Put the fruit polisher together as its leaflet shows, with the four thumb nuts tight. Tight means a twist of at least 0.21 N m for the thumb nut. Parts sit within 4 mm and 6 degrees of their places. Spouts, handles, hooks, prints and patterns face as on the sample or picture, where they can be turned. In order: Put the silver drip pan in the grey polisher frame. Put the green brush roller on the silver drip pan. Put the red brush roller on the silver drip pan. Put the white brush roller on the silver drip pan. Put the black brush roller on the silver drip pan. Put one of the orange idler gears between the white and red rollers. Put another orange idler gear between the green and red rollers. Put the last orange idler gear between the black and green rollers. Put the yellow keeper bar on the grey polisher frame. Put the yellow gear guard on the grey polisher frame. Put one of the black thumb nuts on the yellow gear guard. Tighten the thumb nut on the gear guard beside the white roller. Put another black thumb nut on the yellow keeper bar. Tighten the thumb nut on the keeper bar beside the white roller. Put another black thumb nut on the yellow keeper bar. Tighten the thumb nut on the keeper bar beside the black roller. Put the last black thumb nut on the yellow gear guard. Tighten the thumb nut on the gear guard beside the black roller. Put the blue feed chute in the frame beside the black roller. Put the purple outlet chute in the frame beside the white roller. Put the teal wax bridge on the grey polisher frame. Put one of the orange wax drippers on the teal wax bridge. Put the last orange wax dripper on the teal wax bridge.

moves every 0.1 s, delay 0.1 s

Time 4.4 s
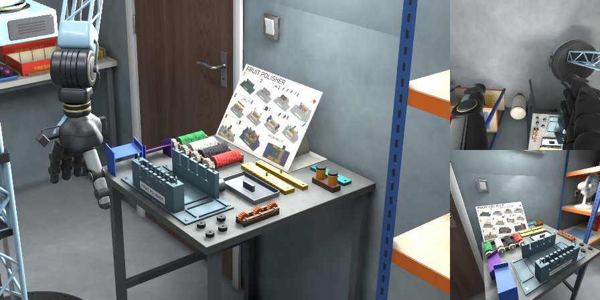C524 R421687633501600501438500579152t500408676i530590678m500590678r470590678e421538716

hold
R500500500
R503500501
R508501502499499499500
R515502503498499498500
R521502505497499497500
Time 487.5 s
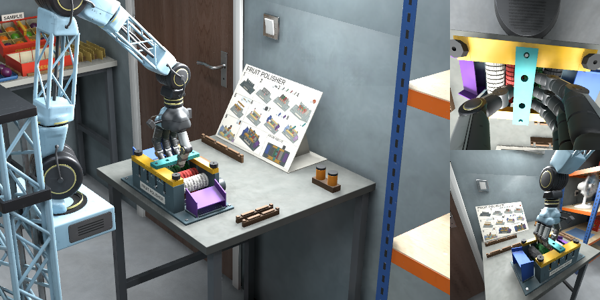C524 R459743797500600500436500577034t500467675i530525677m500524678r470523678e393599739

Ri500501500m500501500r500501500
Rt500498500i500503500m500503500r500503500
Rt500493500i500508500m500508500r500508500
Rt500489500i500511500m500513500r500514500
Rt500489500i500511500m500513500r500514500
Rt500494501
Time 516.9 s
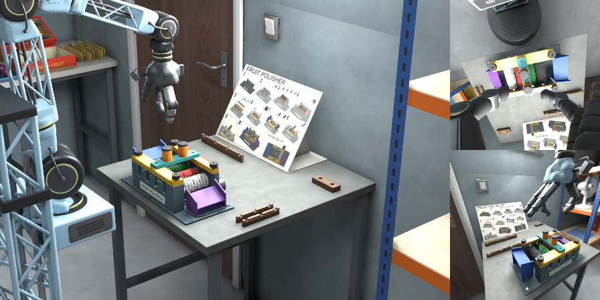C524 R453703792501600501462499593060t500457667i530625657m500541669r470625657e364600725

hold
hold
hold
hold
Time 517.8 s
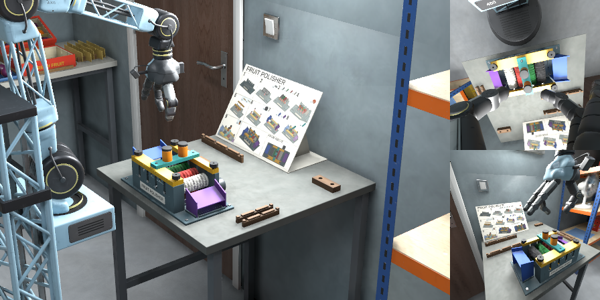C524 R453702792501600501462499593060t500457667i530625657m500541669r470625657e364600725

done
